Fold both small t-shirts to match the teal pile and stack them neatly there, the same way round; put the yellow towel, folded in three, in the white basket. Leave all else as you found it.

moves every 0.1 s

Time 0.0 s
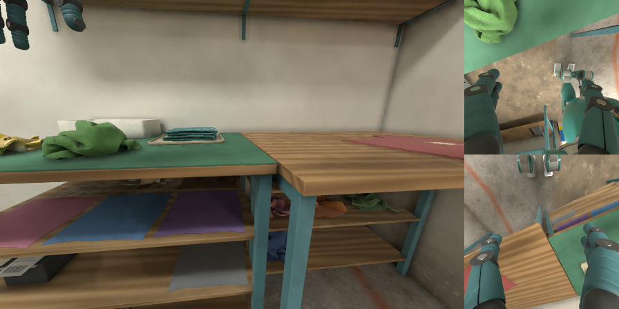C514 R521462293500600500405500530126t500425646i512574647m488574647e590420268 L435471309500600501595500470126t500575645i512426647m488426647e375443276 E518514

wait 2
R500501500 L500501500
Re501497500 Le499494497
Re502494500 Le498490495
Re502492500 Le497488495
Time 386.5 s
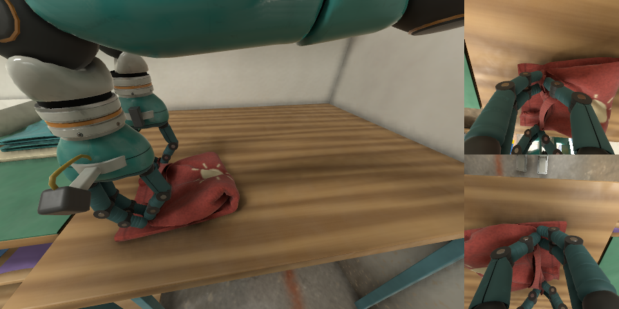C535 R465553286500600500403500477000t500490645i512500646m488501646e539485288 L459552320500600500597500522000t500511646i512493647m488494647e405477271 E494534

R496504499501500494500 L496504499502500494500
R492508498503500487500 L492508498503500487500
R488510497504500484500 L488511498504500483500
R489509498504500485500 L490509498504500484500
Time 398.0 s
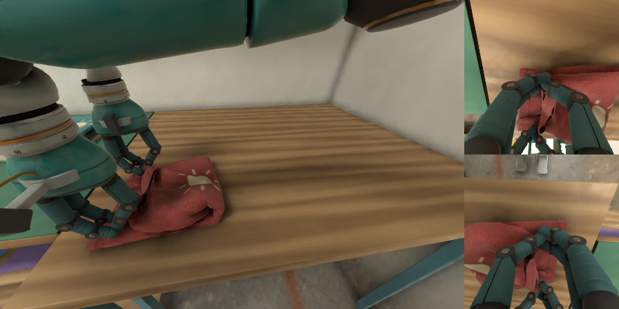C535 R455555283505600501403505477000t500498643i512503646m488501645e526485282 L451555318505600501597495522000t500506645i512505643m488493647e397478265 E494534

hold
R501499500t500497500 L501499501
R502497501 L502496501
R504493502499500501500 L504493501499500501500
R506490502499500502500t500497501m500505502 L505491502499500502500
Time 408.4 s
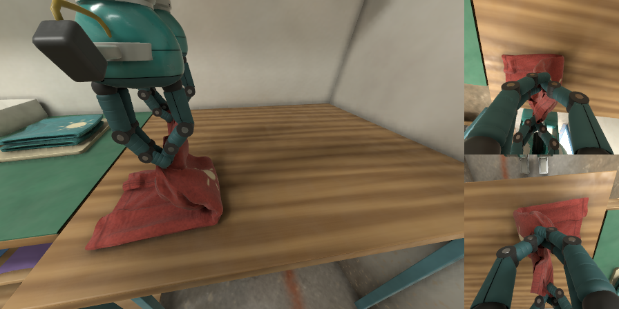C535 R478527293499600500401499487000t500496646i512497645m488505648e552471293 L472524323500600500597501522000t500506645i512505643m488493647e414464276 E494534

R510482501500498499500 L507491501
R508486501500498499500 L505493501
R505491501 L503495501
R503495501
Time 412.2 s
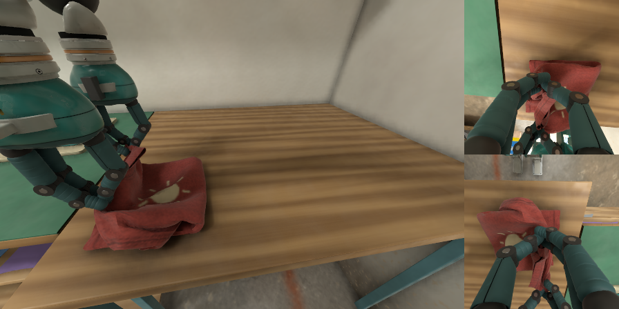C535 R454541285500600500402500480000t500496646i512497645m488505648e529477285 L449541317500600500598500520000t500506645i512505643m488493647e396470266 E494534

hold
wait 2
R503496500 L503496500
R506492501 L506492501
R508487502 L509488502
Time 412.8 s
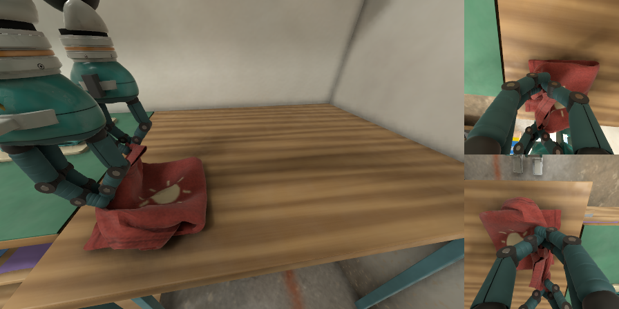C535 R456540286500600500402500480000t500496646i512497645m488505648e530477286 L450539318500600500598500520000t500506645i512505643m488493647e396469266 E494534

R510484503 L511486503
R513481506 L514482505
R515479507 L515479507
R516478508 L516479508
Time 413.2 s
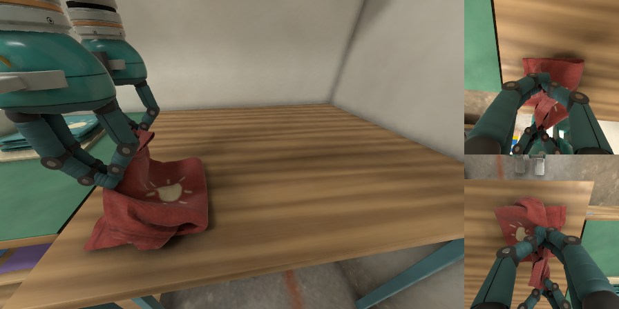C535 R461532288500600500402500480000t500496646i512497645m488505648e536473289 L455532320500600500598500520000t500506645i512505643m488493647e400466269 E494534

R516478509 L516480508
R516479510 L516481510
R515480511 L516482510
R514481512 L516482512
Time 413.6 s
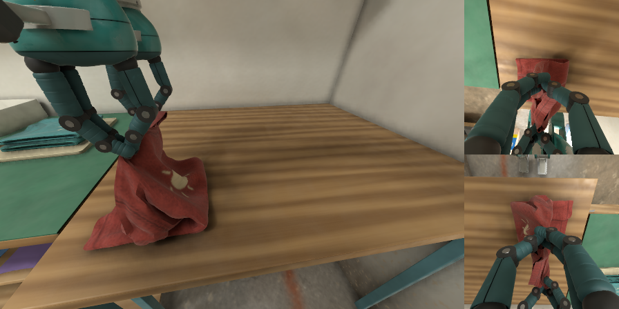C535 R468523292500600500402500480000t500496646i512497645m488505648e542468291 L462524323500600500598500520000t500506645i512505643m488493647e407463273 E494534

R514482514e513487503 L515483514
R514482517 L515484516
R513483518 L515485517
R512486518 L513487517
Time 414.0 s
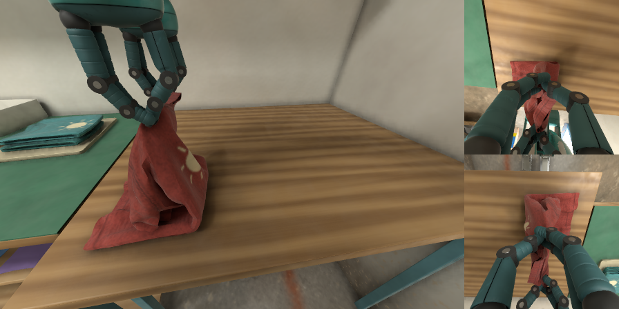C535 R474515299500600500402500480000t500496646i512497645m488505648e548463292 L468517330499600500598501520000t500506645i512505643m488493647e416460277 E494534

R510488516 L511489515
R507491512 L508492512
R505494509 L505494509
R503497505
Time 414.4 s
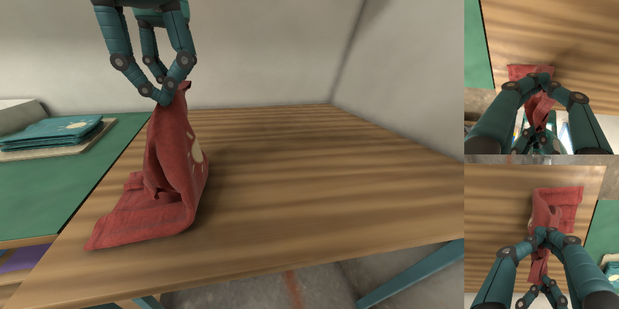C535 R477511304500600500402500479000t500496646i512497645m488505648e550461293 L472513335500600500598501520000t500506645i512505643m488493647e423458279 E494534

L501500501
hold
hold
hold
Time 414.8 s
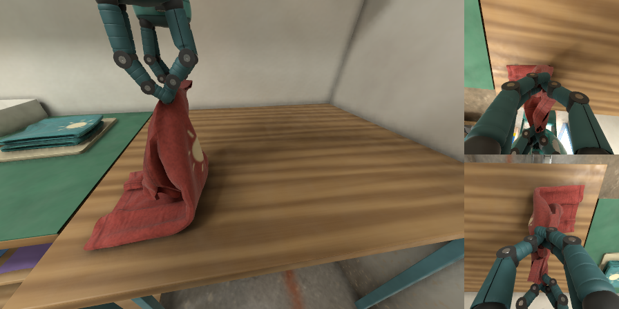C535 R477511305500600500402500480000t500496646i512497645m488505648e551461293 L472513335499600500598501520000t500506645i512505643m488493647e424458279 E494534

hold
hold
hold
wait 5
R498502500 L498501500
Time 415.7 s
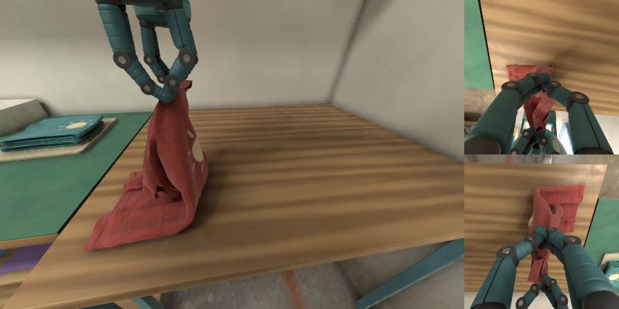C535 R477511305500600500402500480000t500496646i512497645m488505648e550461293 L472513335499600500598501520000t500506645i512505643m488493647e424458279 E494534

R496505499 L496504500
R494509499 L494507499
R493511499 L492509498
R490513498 L489510497
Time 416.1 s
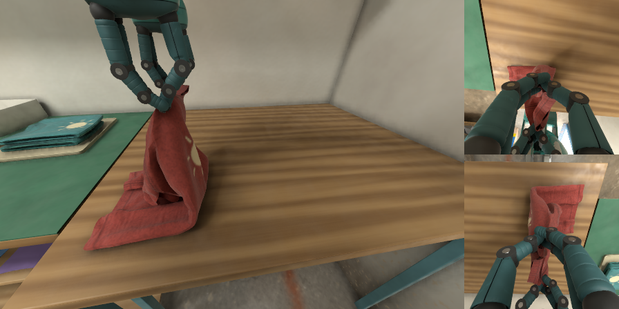C535 R475514304500600500402500480000t500496646i512497645m488505648e548463292 L470516335500600500598500520000t500506645i512505643m488493647e421459278 E494534

R488515498 L487512497
R488516497 L487513496
R488516496 L487513495
R488514493 L488512493
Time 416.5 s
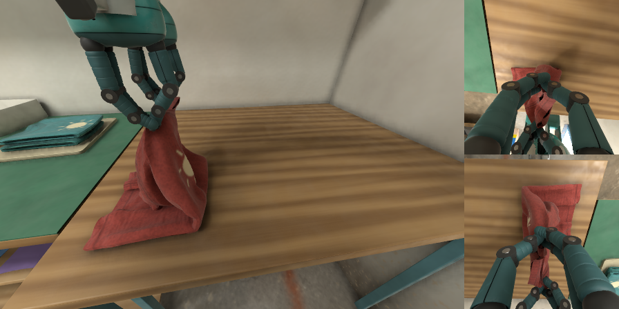C535 R470521303500600500402500480000t500496646i512497645m488505648e544466291 L465521333500600500598500520000t500506645i512505643m488493647e416462277 E494534

R488513491 L488512491
R489513489 L488512490
R489513488 L488512490
R489513488 L489513489
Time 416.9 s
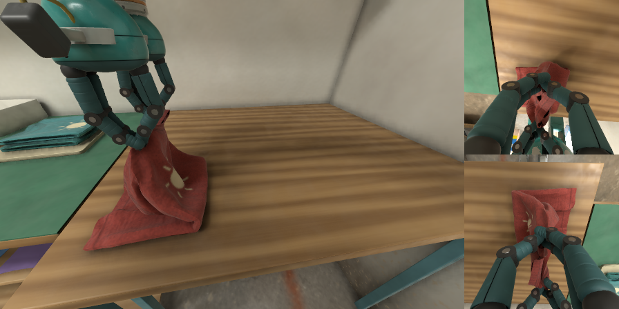C535 R465526298500600500402500480000t500496646i512497645m488505648e539470290 L460526329499600500598501520000t500506645i512505643m488493647e409464274 E494534

R490513488 L489513489
R491513488 L489513489
R491512487 L490512489
R492511488e493502498 L492510489
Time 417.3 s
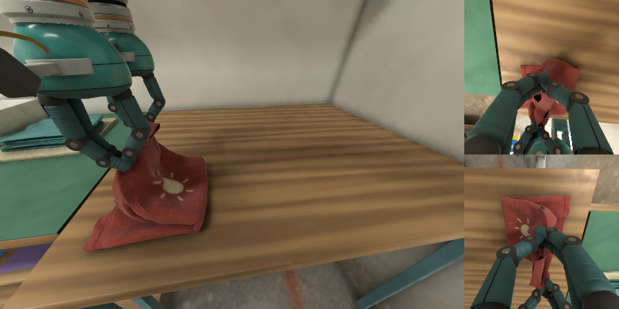C535 R461532293500600500402500480000t500496646i512497645m488505648e535473289 L455532325499600500598501520000t500506645i512505643m488493647e403466271 E494534

R493509490e494501498 L494509491
R496506492 L495507493
R497504494 L496505495
L498503497
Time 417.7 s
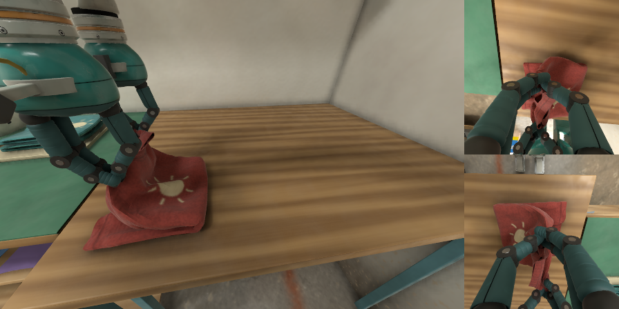C535 R459535290500600500402500480000t500496646i512497645m488505648e533474288 L453534321500600500598500520000t500506645i512505643m488493647e400468269 E494534

R499501499
hold
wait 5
R500501498 L499500497
R499502495 L498501494
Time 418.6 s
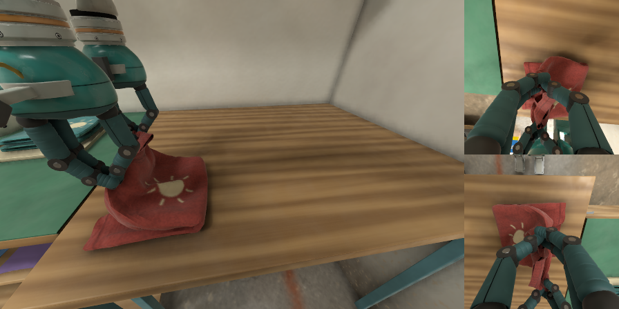C535 R458535289500600500402500480000t500496646i512497645m488505648e533474288 L453535321500600500598500520000t500506645i512505643m488493647e399468268 E494534

R497503492 L497503492
R496504491 L496504490
R495507491 L495506489
R494509491 L493508491
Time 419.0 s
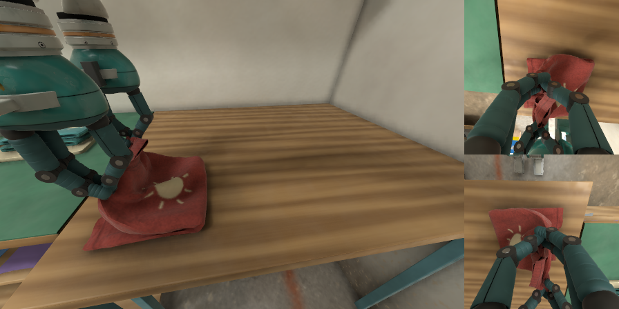C535 R457537286500600500402500480000t500496646i512497645m488505648e531475287 L451536317500600500598500520000t500506645i512505643m488493647e396468266 E494534

R493510493 L492510493
R493511496 L492511495
R493511497 L493511497
R494511498 L494510498
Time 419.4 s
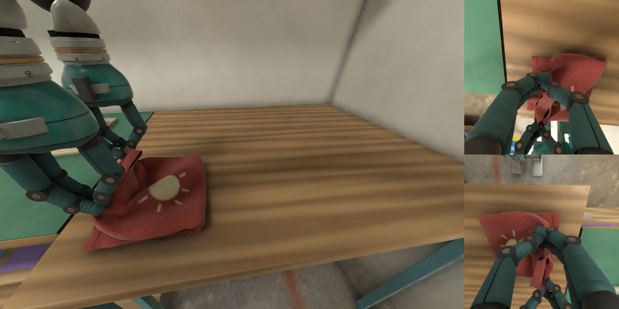C535 R454542283500600500402500480000t500496646i512497645m488505648e528478285 L448541315500600500598500520000t500506645i512505643m488493647e394470264 E494534

R495508499 L495508499
R497506499 L497507499
R499503499
L499501500
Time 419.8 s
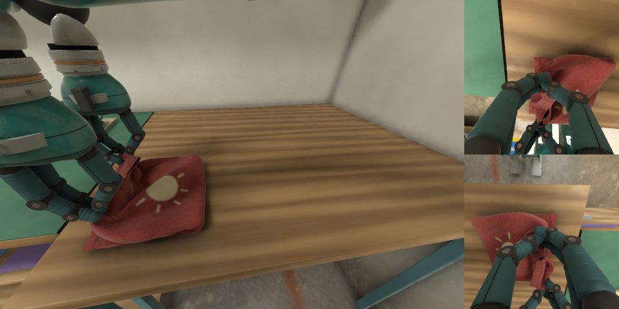C535 R453545283500600500402500480000t500496646i512497645m488505648e527479284 L446544314500600500598500520000t500506645i512505643m488493647e393471263 E494534

R500500500
L500500500
hold
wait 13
R499501500 L499501500500500499500
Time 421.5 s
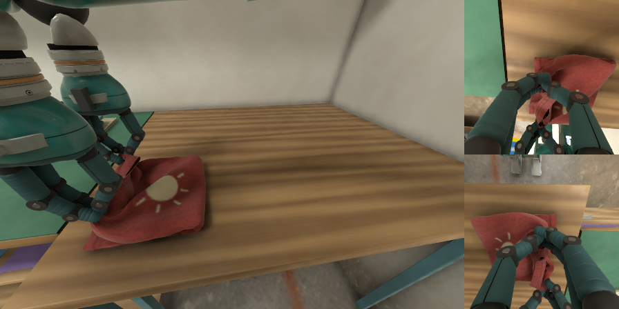C535 R452545283500600500402500480000t500496646i512497645m488505648e527479284 L446544314500600500598500520000t500506645i512505643m488493647e393471263 E494534

R498502500500500498500 L498502500500500498500
R497504500501500497500 L497504501501500497500
R497505500501500496500 L496505501501500496500
R496506501501501495500 L495506501501501494500
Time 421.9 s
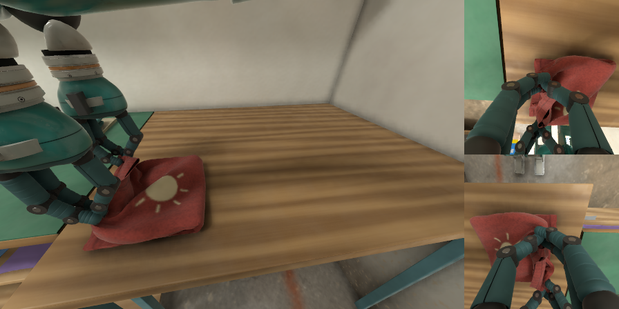C535 R452546283505600501402505480000t500496645i512497645m488505648e523479282 L445545315505600501598495520000t500506645i512505643m488493647e391472262 E494534

R495507501501501494500 L494507501501501494500
R495507501501500493500 L494508501501500494500
R495507501502500493500 L494508501501500493500
R495507501502500494500 L495507501501501493500
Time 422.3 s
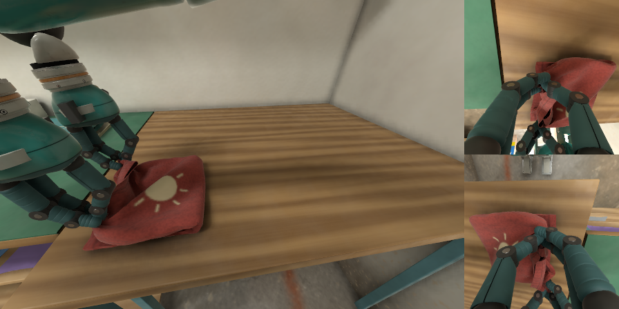C535 R450549284515599502403515481000t500496645i512497645m488505648e515480277 L443549315515599502597485519000t500506645i512505643m488493647e387475258 E494534

R495507501501501494500 L495508501501501494500
R496507501501501495500 L495507501501500495500
R497506501501500496500 L495506501501500495500
R498504501501500497500 L497504501501500496500
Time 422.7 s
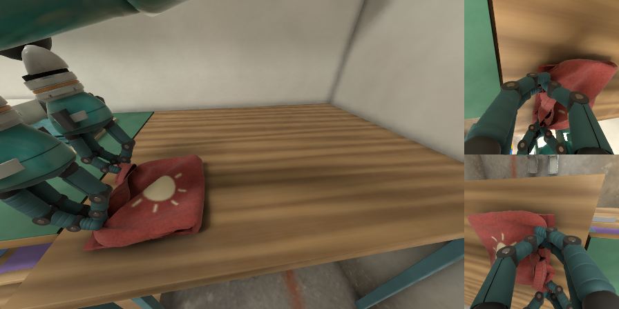C535 R448552284522597503404522482000t500496645i512497645m488505648e508481272 L441551316522597503596477518000t500506645i512505643m488493647e385477255 E494534

R498502500501500497500 L498503500
R499501500 L499501500500500499500
hold
hold
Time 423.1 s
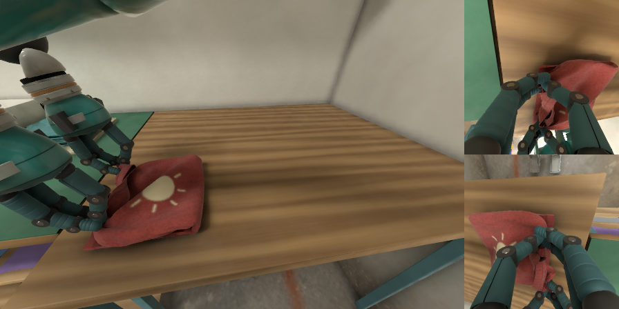C535 R448552284524597504405524482000t500496645i512497645m488505648e506481269 L440552316524597503595476518000t500506645i512505643m488493647e384478254 E494534

hold
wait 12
L501500501
R502501501 L503500501 B500502500
R505501502 L505500502 B499505500
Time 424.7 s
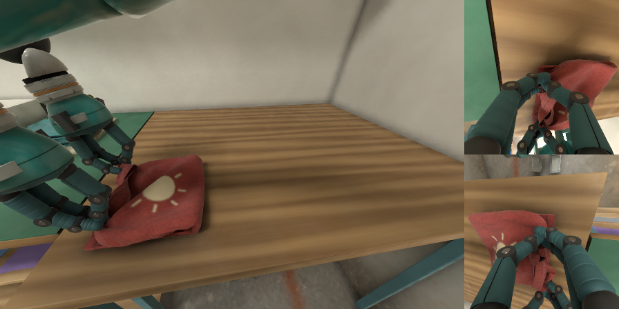C535 R448553284524597504405524482000t500496645i512497645m488505648e506481270 L441552316523597503595476518000t500506645i512505643m488493647e384478254 E494534

R508500502 L507501502 B498508500
R509500502 L509501503 B498510500
R511500503 L511500503 B498512500
R513500504 L513500504 B498513500
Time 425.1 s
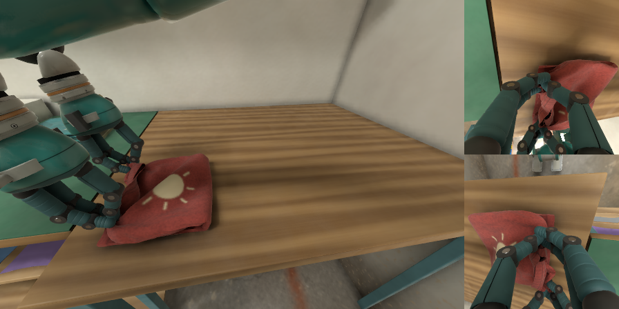C535 R453553286524597504405524482000t500496645i512497645m488505648e511481274 L445552317524597503595476518000t500506645i512505643m488493647e387479257 E494534

R514500504 L514500505 B497514500
R515501504 L514500505 B497515500
R515500504e515497511 L514500504 B497515500
R514500504 L515500504 B497515501
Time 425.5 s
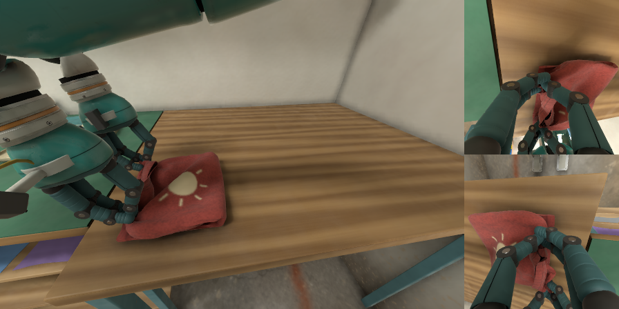C535 R459552287524597504405524482000t500496645i512497645m488505648e518481279 L452552319524597503595476518000t500506645i512505643m488493647e391480260 E494534

R514500505 L515500505 B497515501
R514501504 L513500504 B498514500
R512500504 L511500503 B498512500
R510500503499500500500 L510500503 B498510500
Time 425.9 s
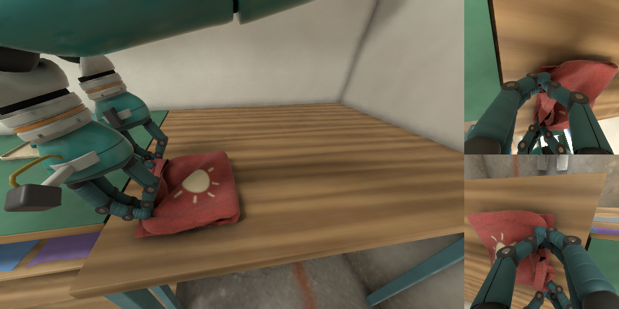C535 R465553289524597504405524482000t500496645i512497645m488505648e524481282 L457552321524597503595476518000t500506645i512505643m488493647e395480263 E494534

R508500502 L509500503e506497505 B498508500
R506500501 L507500502 B499506500
R504500501 B499504500
hold
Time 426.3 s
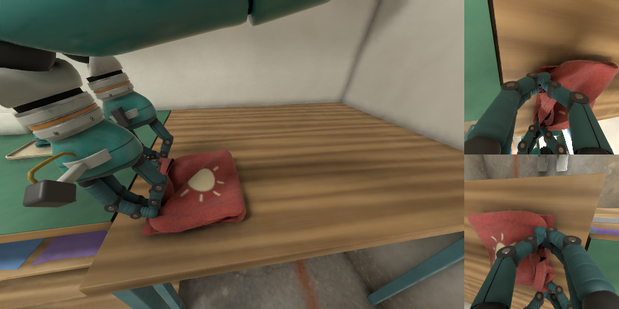C535 R467553290524597503405524482000t500496645i512497645m488505648e526481283 L459552321524597503595476518000t500506645i512505643m488493647e396480265 E494534

hold
R500500500
hold
L500500500
hold
